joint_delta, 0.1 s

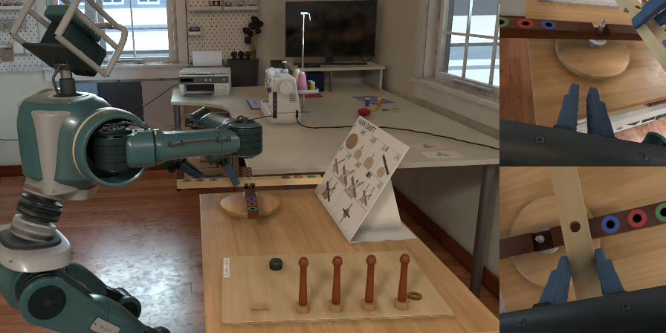R joints 89 19 -91 102 -114 100 114, 482 -68 116, 36 -24 -90, -55 -84 0, 32. L joints 18 47 -27 122 -115 50 -13, 463 121 87, 50 -69 -52, -80 -59 1, 12. Torso joints 261. Base. Camera -391 -1362 625, 56 78 -29, 81 -59 -1

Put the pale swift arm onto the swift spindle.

R501448503431495491481468 L499500500500501499499500
